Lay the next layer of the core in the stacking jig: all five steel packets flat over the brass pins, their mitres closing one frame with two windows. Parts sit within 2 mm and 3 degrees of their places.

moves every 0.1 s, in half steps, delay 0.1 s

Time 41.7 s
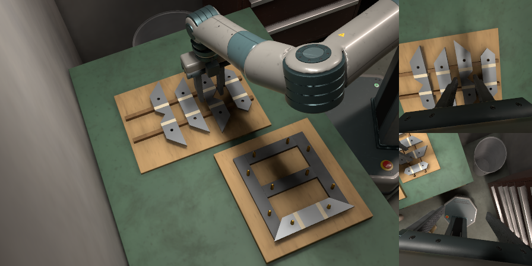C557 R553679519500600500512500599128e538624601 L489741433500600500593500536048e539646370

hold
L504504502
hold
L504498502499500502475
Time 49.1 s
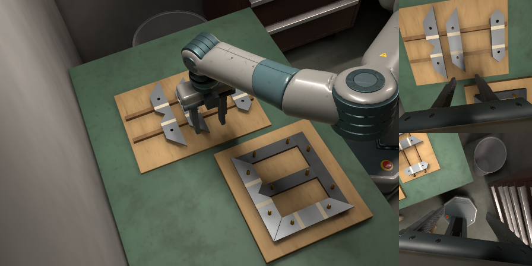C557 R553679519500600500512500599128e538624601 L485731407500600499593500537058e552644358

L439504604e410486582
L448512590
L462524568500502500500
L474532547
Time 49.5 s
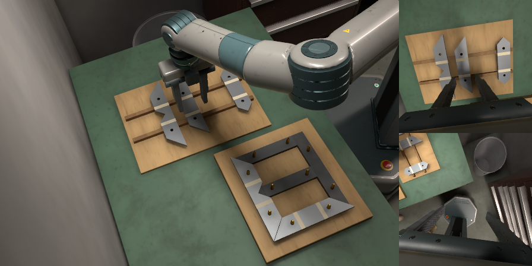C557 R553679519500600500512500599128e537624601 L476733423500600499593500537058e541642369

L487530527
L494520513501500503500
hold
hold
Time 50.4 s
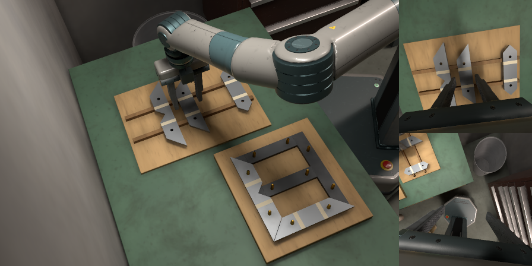C557 R553679519500600500512500599128e538624601 L473738427500600500593501536058e535645374

L505528503
L504524502
hold
L502504501500500500500
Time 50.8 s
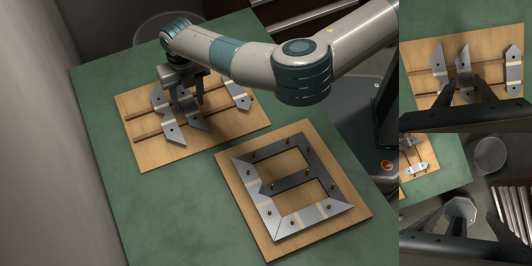C557 R553679519500600500512500599128e538624601 L474743427500600500593500536058e535647374

hold
L502498501500500500474
hold
hold
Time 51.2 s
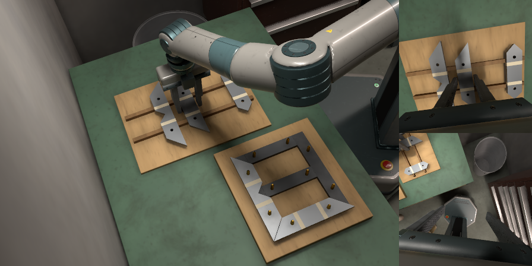C557 R553679519500600500512500599128e537624601 L474743427500600500593500536042e535648375

hold
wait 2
L502478501
L504456502500498500500
L507432499500490500500
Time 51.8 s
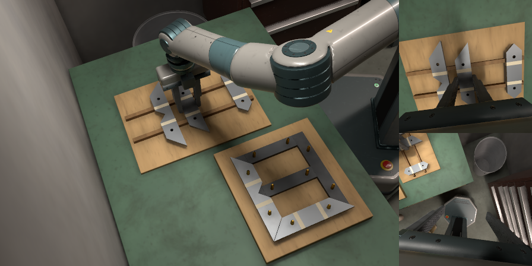C557 R553679519500600500512500599128e537624601 L474741427500600500593500537043e535647374

L516422494500482500500e516464490
L529438485500470500500e525470479
L540462474500462500500e531482470
L553484465500456500500e536494464
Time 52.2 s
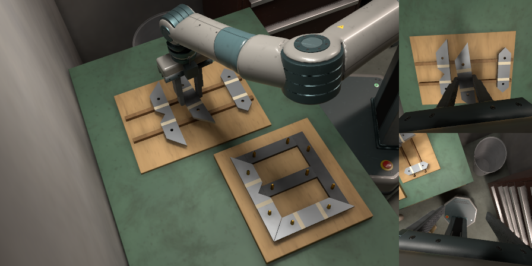C557 R553679519500600500512500599128e538624601 L477731425500600500588500548043e538642372

L558492460500454500500
L562494460500454500500
L562494460500454500500
L564494461501456498500
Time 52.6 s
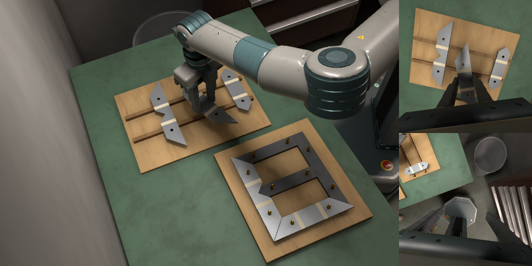C557 R553679519500600500512500599128e538624601 L488731417499600500568501573043e549642361

L562496460499456497500
L562496460499456497500
L562496460498454499500
L562494460500454500500
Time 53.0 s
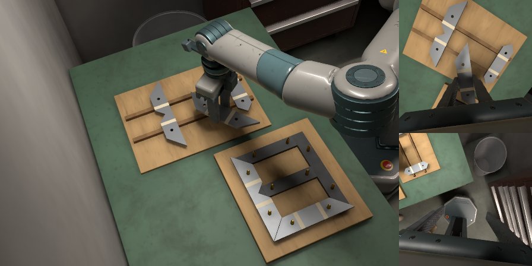C557 R553679519500600500512500599128e538624601 L498731410500600500545500589043e559644353

L562494460500454500500e561514462
L562494460500456500500e562514465
L562496460500456500500
L562496460500456500500
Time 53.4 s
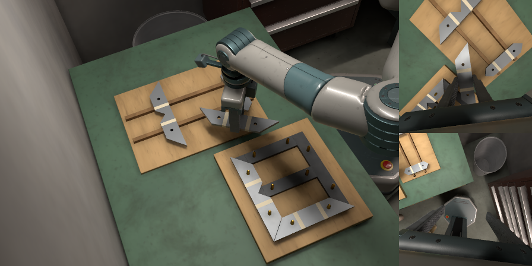C557 R553679519500600500512500599128e538624601 L509731402500600500519500598043e571648346

L565496459498454499500
L562494460498454499500
L561496462499454497500
L556498464501456498500
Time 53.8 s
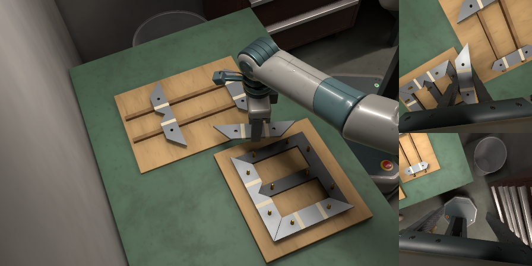C557 R553679519500600500512500599128e538624601 L519731395500600499494501600043e581652342

L549502470500456500500
L537506477500462500500
L526510486500470500500
L515508491500482500500
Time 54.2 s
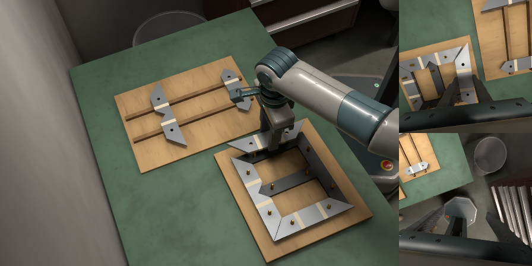C557 R553679519500600500512500599128e538625601 L526732390500600500468500595043e592658338

L508506497498490499500
hold
hold
hold
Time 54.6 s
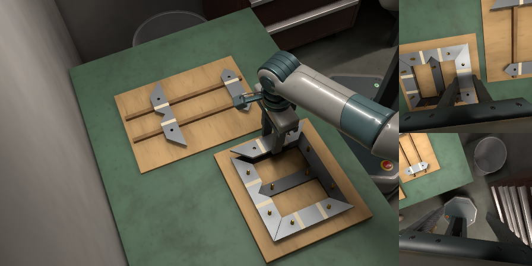C557 R553679519500600500512500599128e538625601 L527734389501600499462501593043e594659338

L504498502
L504504500
L503514499
L502522501
L501528503
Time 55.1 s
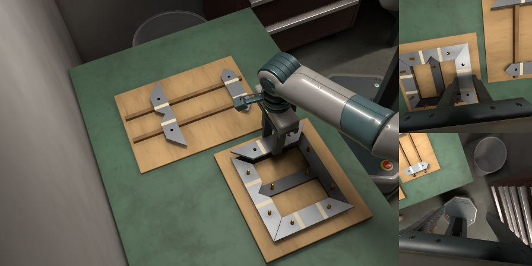C557 R553679519500600500512500599128e538625601 L528735389501600499462501593043e594659338

L503528503
L502522501
L502512501
hold
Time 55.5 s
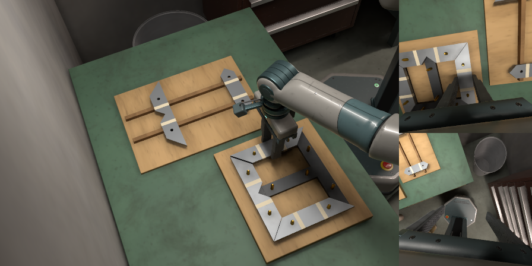C557 R553679519500600500512500599128e538625601 L528741389501600499462501593043e593660338

hold
hold
L502500501500500500511
hold
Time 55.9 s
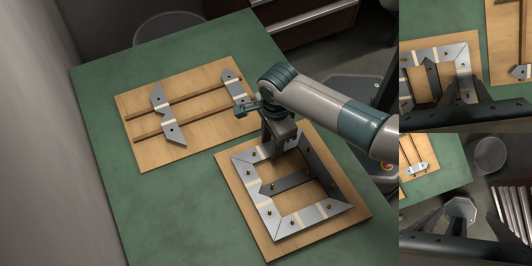C557 R553679519500600500512500599128e538625601 L528742389500600499462501593048e593660338

hold
hold
hold
L504480502
L501462503
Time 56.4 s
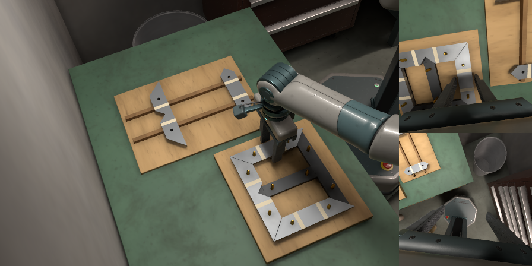C557 R553679519500600500512500599128e538625601 L528742389501600499462501593054e593660338

L497444505500506500500
L490438507500514500500
L474452514500526500500
L457470522500538500500
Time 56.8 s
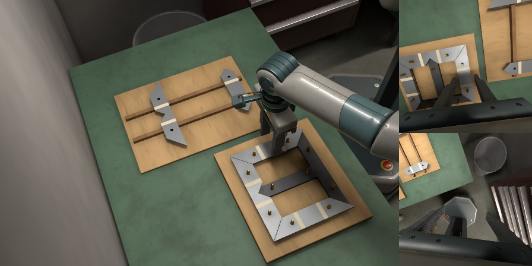C557 R553679519500600500512500599128e538625601 L526733390500600500467500594054e594659338

L440488530500544500500
L431494535500546500494
L425496538500546500500
L425498538501546503500
